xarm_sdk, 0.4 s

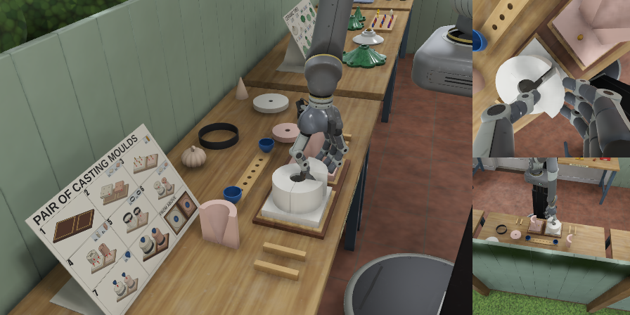R 341 279 964, 2 4 -100, -55 -84 -4, 43, tips 0 -32 175, 30 28 177, 0 34 178, -30 29 177. Base. Camera -64 1173 1619, 51 -67 -54, -82 -57 -7
arm.set_servo_cartesian([340.8, 278.5, 964.1, -177.8, 0.3, -33.2])
arm.set_gripper_position(240)
arm.move_thumb(0.0, -32.3, 175.3)
arm.move_index(30.3, 28.5, 177.2)
arm.move_middle(0.0, 34.0, 178.4)
arm.move_ring(-30.3, 28.7, 177.2)
base.move(0.0, 0.0, 0.0)

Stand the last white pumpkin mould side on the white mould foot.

arm.set_servo_cartesian([344.8, 281.6, 961.6, -177.9, -0.2, -33.2])
arm.set_gripper_position(159)
arm.move_thumb(0.0, -20.8, 172.8)
arm.move_index(30.3, 24.8, 176.2)
arm.move_middle(0.0, 23.1, 176.0)
arm.move_ring(-30.3, 24.5, 176.2)
